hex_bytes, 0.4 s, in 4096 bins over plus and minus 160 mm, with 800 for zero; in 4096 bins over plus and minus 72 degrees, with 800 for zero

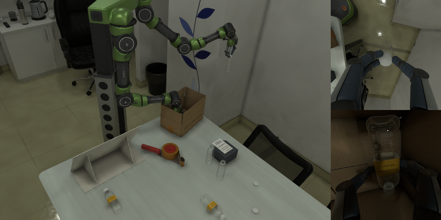R 95 1341 1529, -16 97 -20, -61 -25 -75, 53, tips 0 -36 145, 12 34 146, -12 34 146. L 525 1023 1992, 0 100 0, 72 0 69, 21, tips 0 22 145, 12 -14 147, -12 -19 146. Base. Camera 2131, 1 62 78, 100 -2 0

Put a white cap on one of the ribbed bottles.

7FD7FC5C380080080092B800800800800800800800800800800800800800800800F43800800800800800800800800800800800800
